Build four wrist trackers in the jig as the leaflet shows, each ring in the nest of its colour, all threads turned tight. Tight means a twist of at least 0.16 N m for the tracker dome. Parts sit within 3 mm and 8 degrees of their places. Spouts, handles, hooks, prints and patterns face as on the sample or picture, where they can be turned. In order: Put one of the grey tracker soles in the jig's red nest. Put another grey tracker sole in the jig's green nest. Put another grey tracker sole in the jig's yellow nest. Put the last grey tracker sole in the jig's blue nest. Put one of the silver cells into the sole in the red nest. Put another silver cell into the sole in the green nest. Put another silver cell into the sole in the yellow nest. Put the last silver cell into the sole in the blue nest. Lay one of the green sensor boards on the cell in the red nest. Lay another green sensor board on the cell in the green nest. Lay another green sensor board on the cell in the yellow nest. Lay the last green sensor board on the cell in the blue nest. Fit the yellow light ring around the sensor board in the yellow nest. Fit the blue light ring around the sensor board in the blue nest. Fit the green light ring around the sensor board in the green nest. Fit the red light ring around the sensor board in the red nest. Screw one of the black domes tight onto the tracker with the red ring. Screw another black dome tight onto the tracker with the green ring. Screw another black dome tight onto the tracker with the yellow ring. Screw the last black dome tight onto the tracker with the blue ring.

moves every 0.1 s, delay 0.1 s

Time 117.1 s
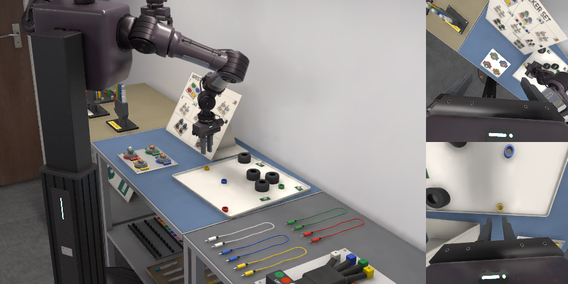C524 R498737760500600500423500436022e519632698 L445633802500600500591500459110e369541776

R535498502500531500500
R535499503500531500500
R535499504500531500500
R534499505500531499500
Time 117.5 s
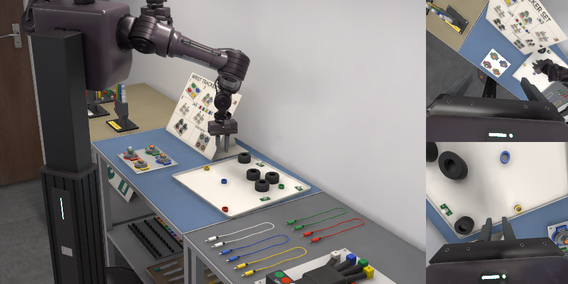C524 R514737761499600500402499479022e519631696 L445633803500600500591500459110e369541776

R534499505499530499500
R534499506500530500500
R535499506500531500500
R535499505500531500500
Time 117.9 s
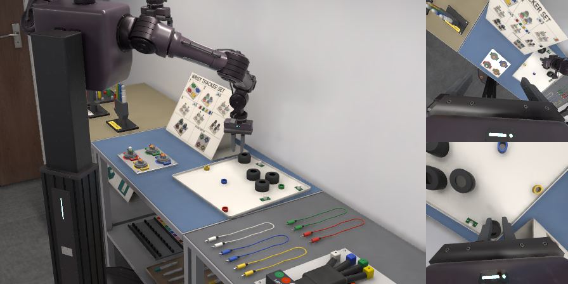C524 R530737764499600500403499526022e518632699 L445633803500600500591500459110e369541776

R535499506500531499500
R533501505500530499500e497504521
R529503504500526500500
R524504504500521499500
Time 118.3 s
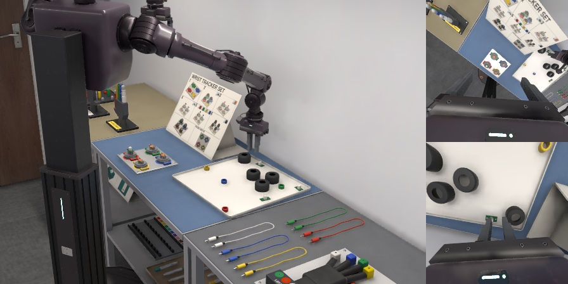C524 R545738766499600500425500566022e517634705 L445633803500600500591500459110e369541776

R514506502500513499500
R506506500500506499500
R501504499
R499501499500501500500
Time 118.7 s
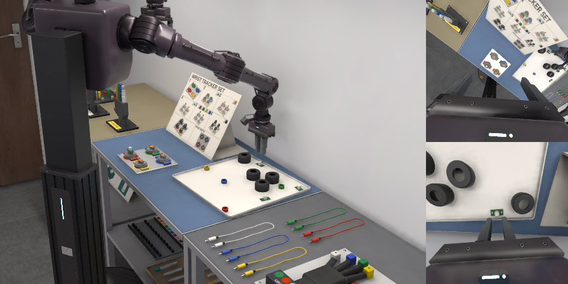C524 R551741767500600500438500578022e516636712 L445633803500600500591500459110e369541776

R498499499
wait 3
R498498499
hold
R498498499
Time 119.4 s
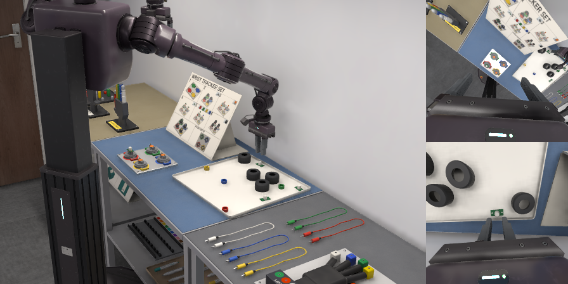C524 R551741767499600500438500579022e515637712 L445633803500600500591500459110e369541776

hold
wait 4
R498506499
R497513499
R497519499
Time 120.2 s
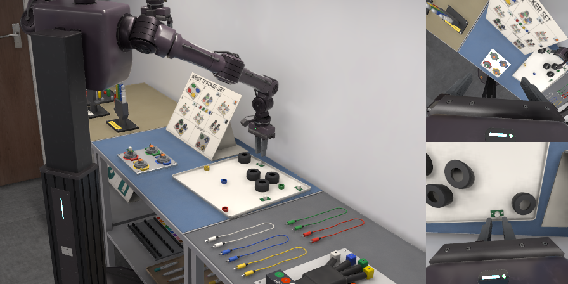C524 R551743767499600499438500579022e515637713 L445633802500600500591500459110e369541776

R499521499501500499500
R498517500
R498509499
R499503499
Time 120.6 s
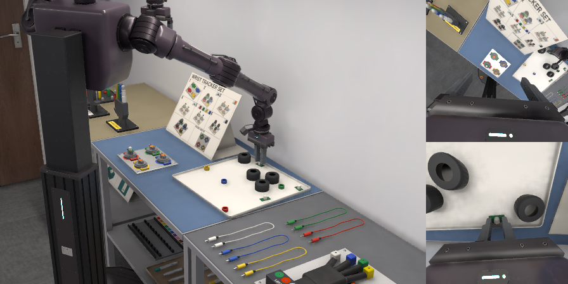C524 R551752767500600500438500579022e512642717 L445633803500600500591500459110e369541776

R498500499
hold
R498498499500500500478
hold
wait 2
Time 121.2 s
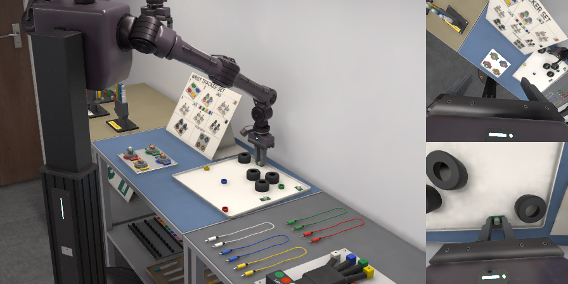C524 R551752767500600500438500579022e511642718 L445633803500600500591500459110e369541776

hold
hold
hold
hold
R498487499
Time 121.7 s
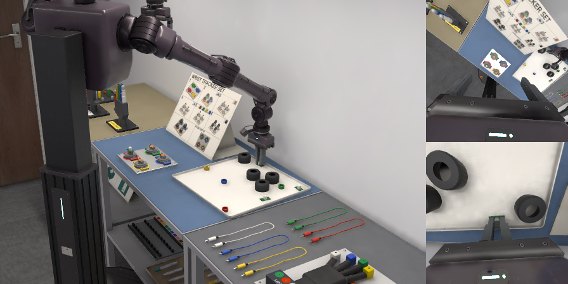C524 R551752767500600500438500579012e511642718 L445633803500600500591500459110e369541776

R496475498500498500500
R486467497500491500500
R472466497500482500500
R462475496500475500500
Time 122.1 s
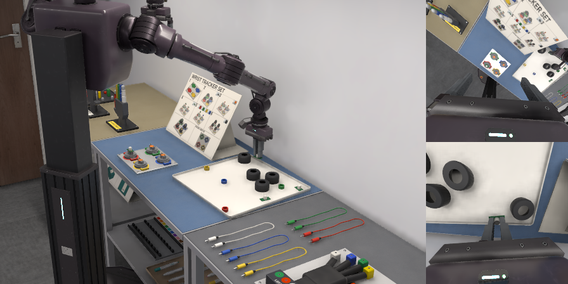C524 R547742767500600500431500572012e515638710 L445633803500600500591500459110e369541776

R455487497500470500500
R453496496500469500500
R453499496500468500500
R453500497500468501500
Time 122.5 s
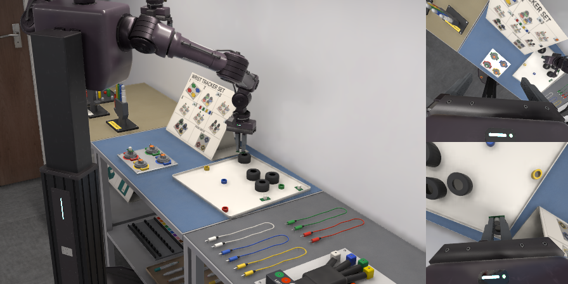C524 R528737765500600500406500535012e518633700 L445633803500600500591500459110e369541776

R454499497500469500500e501498501
R454499499500469500500
R455499501500468500500
R455499503500468500500
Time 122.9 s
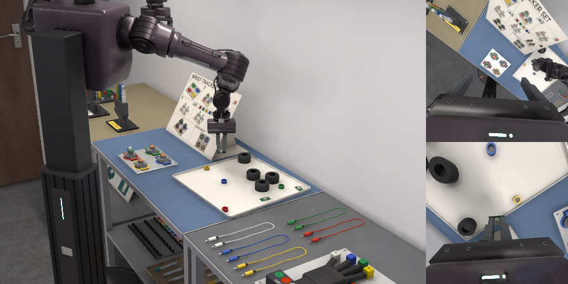C524 R508737765500600500401500487012e518632699 L445633802500600500591500459110e369541776

R456499505500469500500
R457499507500469500500
R457499510500469500500
R458499512500469500500
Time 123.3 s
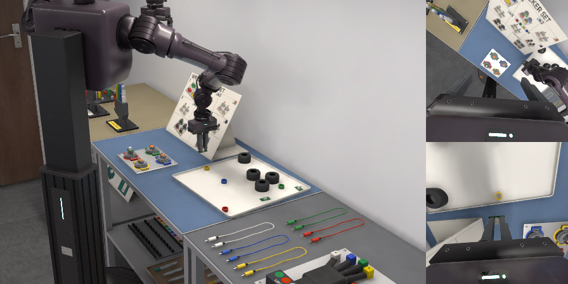C524 R490737767500600500418500443012e517636704 L445633803500600500591500459110e369541776

R459499514500468500500
R460499516500468500500
R460499518500469500500e486508536
R460499521500469500500
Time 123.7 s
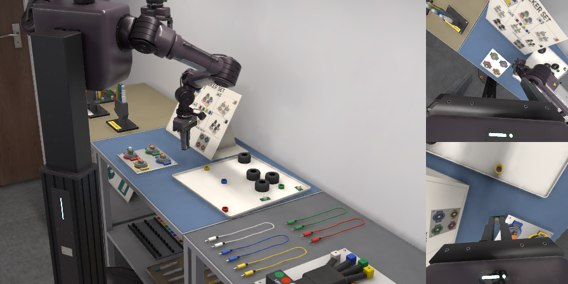C524 R472737774499600500455500411012e513641715 L445633803500600500591500459110e369541776

R461499523500469500500
R461500523500469500500
R461499524500468500500
R461499524500469500500
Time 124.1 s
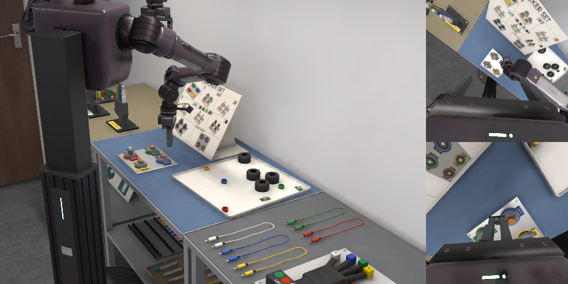C524 R455737784499600499501499400012e505644732 L445633803500600500591500459110e369541776

R463500523501470500500
R467501520501473500500
R473503516500478500500
R482505510500486500500
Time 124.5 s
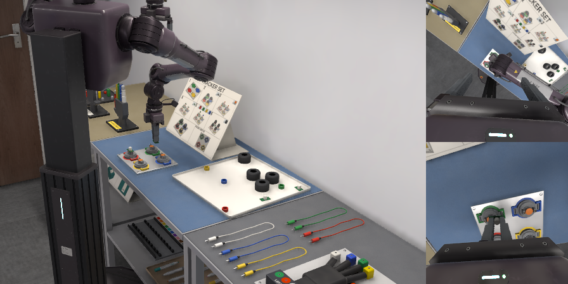C524 R440737794500600500543500410012e493645746 L445633803500600500591500459110e369541776

R490506505501493500500
R496503501501497500500
hold
hold
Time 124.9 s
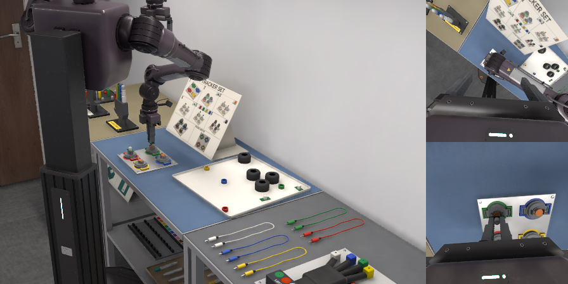C524 R436739796500600500553500415012e488645750 L445633803500600500591500459110e369541776

R500500500
hold
hold
R499499499
hold
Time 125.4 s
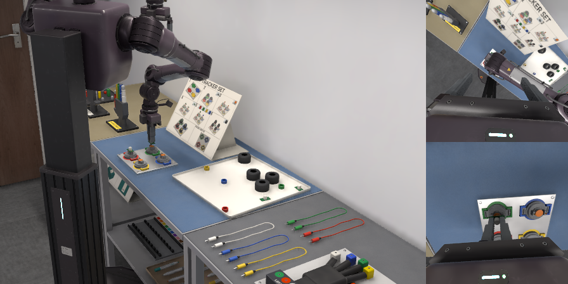C524 R436740796500600500552500415012e488645750 L445633803500600500591500459110e369541776

hold
hold
hold
hold
R500500499
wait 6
R499504499500501500500
R499508499
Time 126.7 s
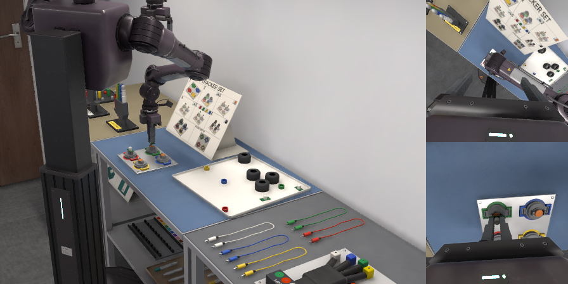C524 R437741796500600500552500414012e488646750 L445633803500600500591500459110e369541776

R499509499
R499506500
hold
R499500499
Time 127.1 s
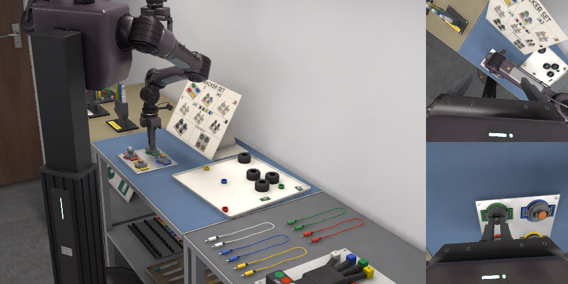C524 R437743796500600500552500414012e487647750 L445633803500600500591500459110e369541776

R499500499
hold
R499500499500500500510
hold
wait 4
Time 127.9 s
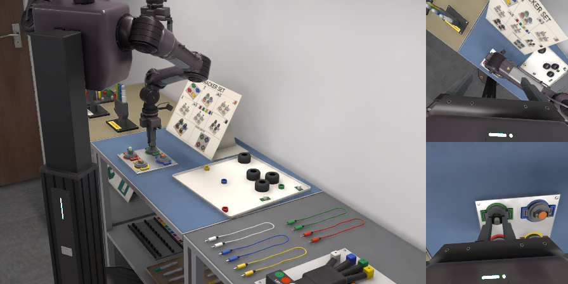C524 R437744796500600500552500414022e487647750 L445633803500600500591500459110e369541776

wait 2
R500493499
R502487498
R515484492500502499500
R529485484500504500500
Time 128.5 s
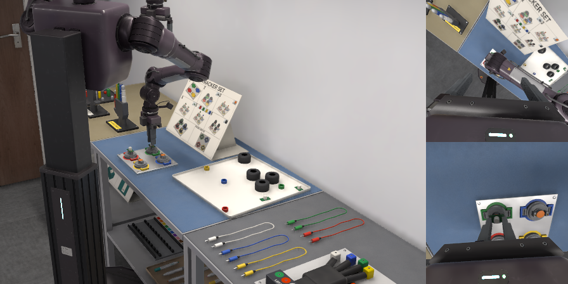C524 R438740796500600500551500414022e491645748 L445633803500600500591500459110e369541776

R540490478500504500500
R545496475500504500500e532488471
R546499475500505500500
R546500475500505500500
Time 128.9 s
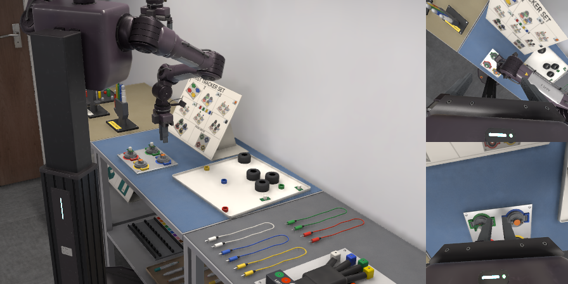C524 R453737788500600500546500411022e502641739 L445633803500600500591500459110e369541776

R545500474499505500500
R545499474499505500500
R545499474500505500500
R544499473500505500500
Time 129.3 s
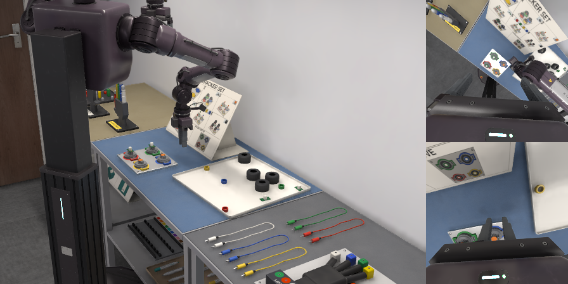C524 R474737777500600499539500408022e513636722 L445633803500600500591500459110e369541776

R543500471500505500500
R541500469500505500500
R541499467500505499500
R540499466500505499500
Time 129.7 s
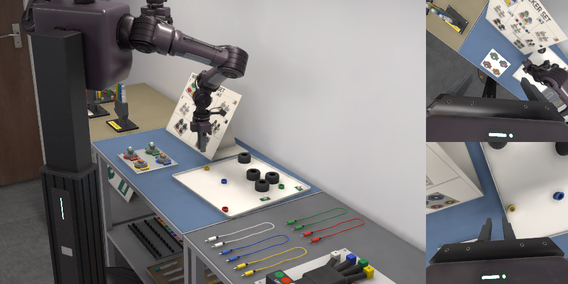C524 R493737764499600500532500405022e519630706 L445633802500600500591500459110e369541776

R538499465500505500500
R536499463500505500500
R535499461500505500500
R533499460500504500500
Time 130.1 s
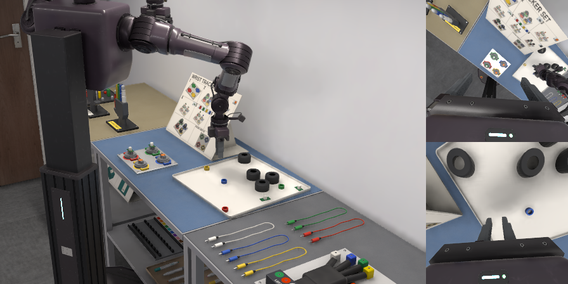C524 R511737749500600500525500403022e521622690 L445633802500600500591500459110e369541776

R532499458500504500500
R531499457500505500500
R529499456500505499500
R528499456500505499500
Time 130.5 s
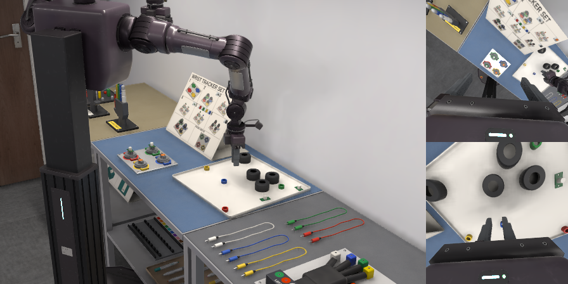C524 R526737731499600500518500402022e519614678 L445633802500600500591500459110e369541776

R528499455500505500500
R528499456500505500500
R527500456500505500500
R526501457500505500500
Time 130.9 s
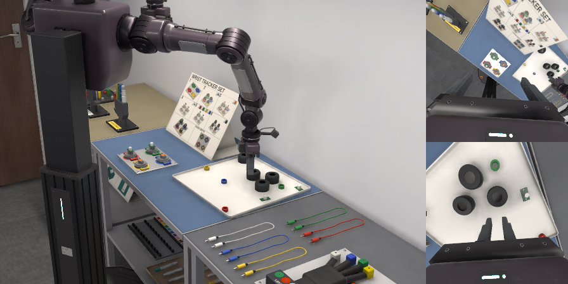C524 R539737711500600500510500401022e517607671 L445633802500600500591500459110e369541776

R522503463500504500500
R517505472500503500500
R510507482
R504507492
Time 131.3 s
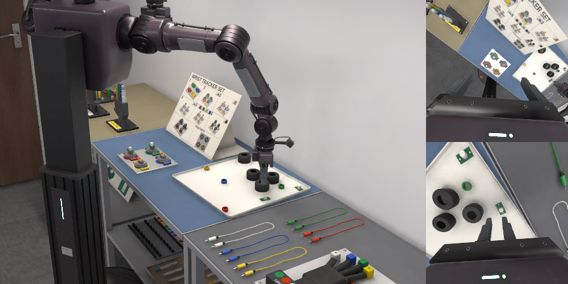C524 R549739695499600500504500400022e516606669 L445633802500600500591500459110e369541776

R500504498500500499500
hold
hold
hold
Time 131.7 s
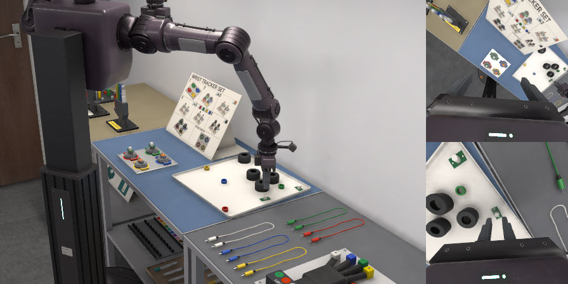C524 R550741693500600500504500400022e517607670 L445633803500600500591500459110e369541776

hold
hold
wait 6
R498499500
hold
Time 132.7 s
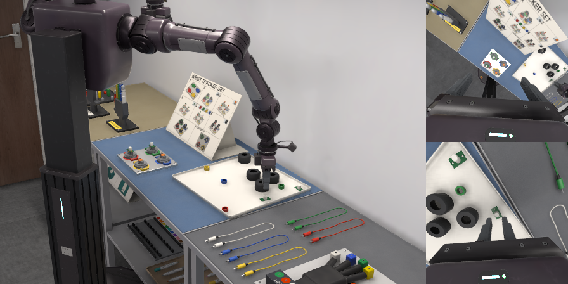C524 R550741693500600500504500400022e517607670 L445633802500600500591500459110e369541776

hold
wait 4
R499506499
R499514499
R499521500
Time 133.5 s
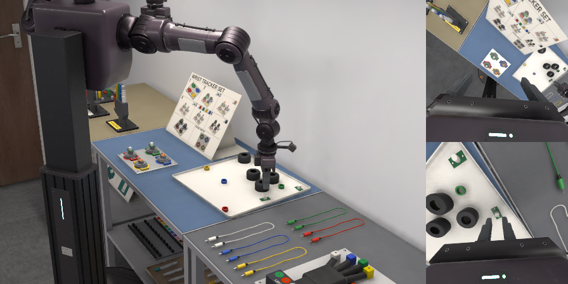C524 R550743693500600500504500400022e517609671 L445633802500600500591500459110e369541776

R499524500
R498519500
R499510500
R499503499
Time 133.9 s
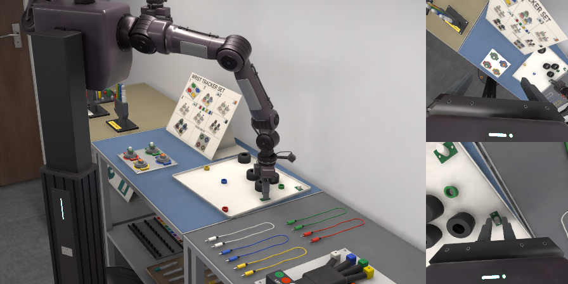C524 R550751694500600500504500400022e518615675 L445633803500600500591500459110e369541776

R498500499
hold
R499499500500500500478
hold
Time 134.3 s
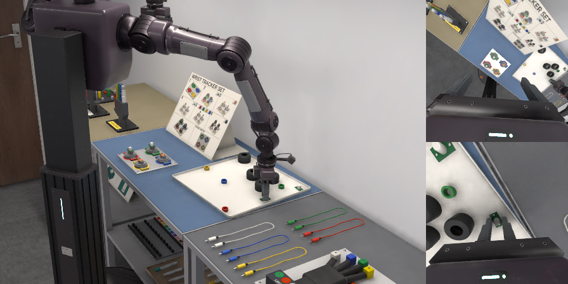C524 R550753693500600500504500400022e518616676 L445633802500600500591500459110e369541776

hold
hold
hold
hold
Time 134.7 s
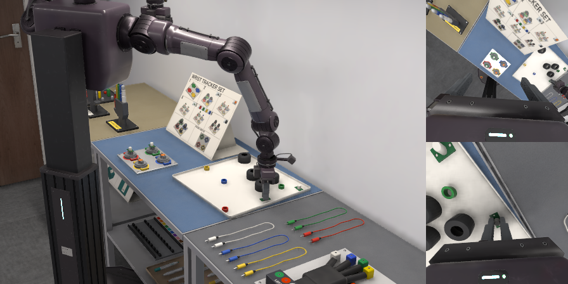C524 R550753693500600500504500400012e518616676 L445633803500600500591500459110e369541776

hold
hold
R499488499
R497475501
R490466508500496500500
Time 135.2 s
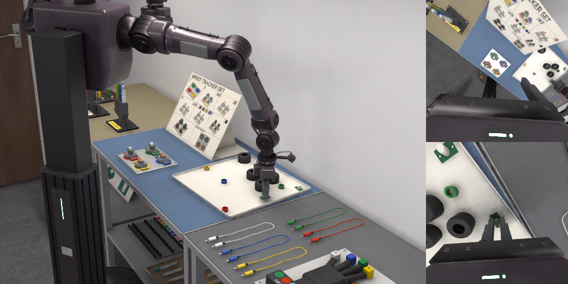C524 R550749693500600499504499400012e518614675 L445633803500600500591500459110e369541776

R481465517501492500500
R472474526500487500500
R466487534500484500500
R463495537500483500500
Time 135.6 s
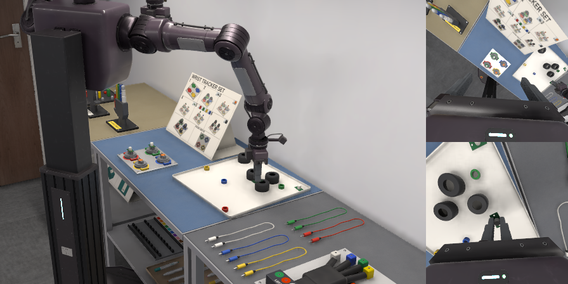C524 R541737703500600500519500402012e516605669 L445632802500600500591500459110e369541776

R462499537500482500500
R461500537500482500500
R461499537500482501500
R460499536500482501500
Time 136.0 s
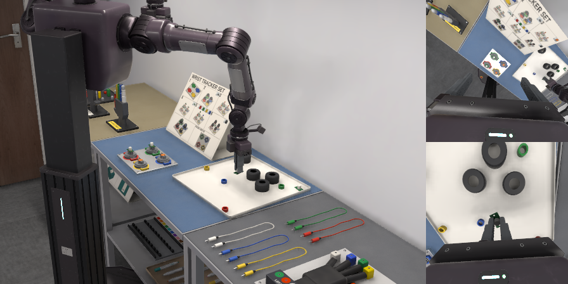C524 R525737719500600500545500410012e517608671 L445633803500600500591500459110e369541776

R459499534500482500500
R457499532501482500500
R456499530501482500500
R454499528500482500500
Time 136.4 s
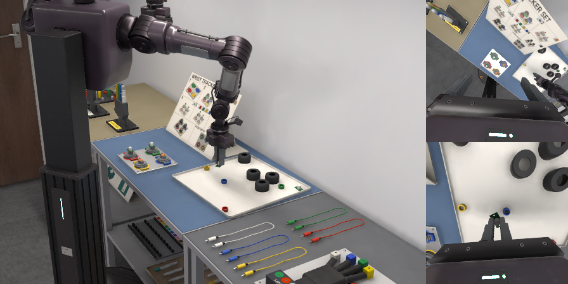C524 R507737734500600500567500426012e519616678 L445633803500600500591500459110e369541776

R453499526500482500500e502521530
R452500524500482500500e501521532
R452499522500482500500
R450499518500482500500
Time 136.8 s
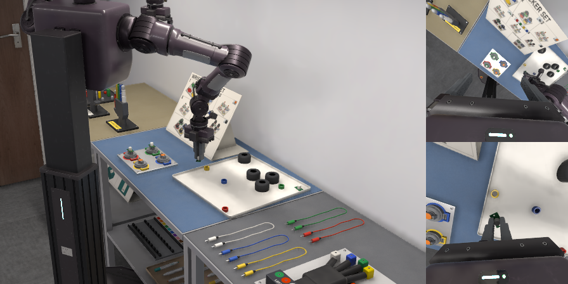C524 R486737745500600500585500447012e520625690 L445633803500600500591500459110e369541776

R449499517500482500500
R448500514500482500500
R448500513500482500500
R448499512500483500500
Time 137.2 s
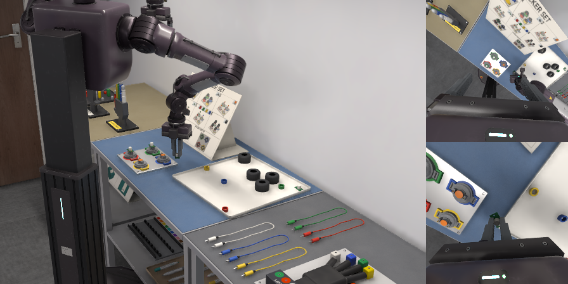C524 R464737752500600500596500473012e517636705 L445633803500600500591500459110e369541776

R448499511500483500500
R448500511500483500500
R450501511500483500500
R457502509500485499500
